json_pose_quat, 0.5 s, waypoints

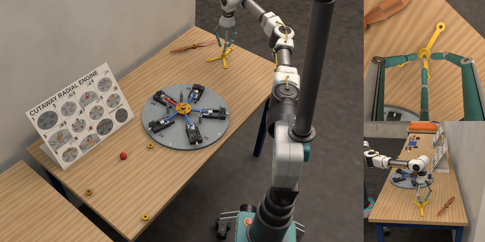R 329 -843 76, 1 0 -100, -92 40 -1, 35, tips 0 -24 200, 21 12 200, -21 12 199. Base. Camera 273 819 1346, 12 -64 -76, -99 -17 -1
{"arm": {"position": [0.329, -0.843, 0.076], "rotation": [0.002, -0.548, 0.836, -0.003], "gripper": 0.035, "thumb": [0.000, -0.024, 0.200], "index": [0.021, 0.012, 0.200], "middle": [-0.021, 0.012, 0.199]}, "base": [0.000, 0.000, 0.000]}

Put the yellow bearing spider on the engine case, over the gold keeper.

{"arm": {"position": [0.330, -0.842, 0.027], "rotation": [0.001, -0.549, 0.836, -0.002], "gripper": 0.036, "middle": [-0.021, 0.013, 0.200]}}
